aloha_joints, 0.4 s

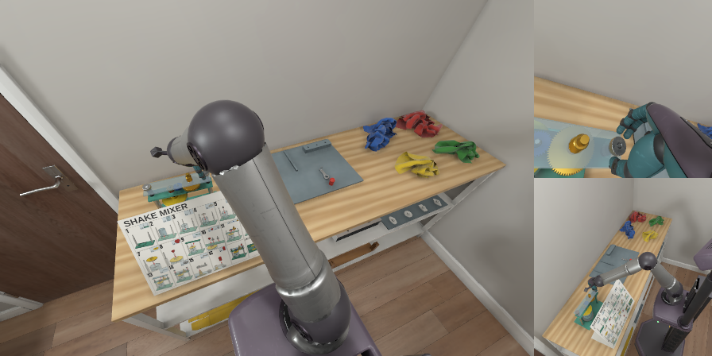R joints -25 36 -6 92 -44 35 81, 619 134 229, -1 -1 -100, 89 -45 0, 35, tips 14 22 124, 23 71 125, 6 72 126, -10 40 60, -22 40 54. Torso joints 810. Base. Camera 15 126 833, 61 -25 -75, -37 -93 0
[-0.442, 0.626, -0.107, 1.598, -0.764, 0.609, 1.409, 0.36, 0.014, 0.022, 0.124, 0.023, 0.071, 0.125, 0.006, 0.072, 0.126, -0.010, 0.040, 0.060, -0.022, 0.040, 0.054, 0.810, 0.000, 0.000, 0.000]

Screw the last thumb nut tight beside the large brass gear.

[0.178, 0.625, 0.491, 1.684, -0.678, 0.292, 0.423, 0.35, 0.015, 0.022, 0.124, 0.023, 0.071, 0.125, 0.006, 0.072, 0.125, -0.010, 0.040, 0.065, -0.021, 0.040, 0.058, 0.810, 0.000, 0.000, 0.000]
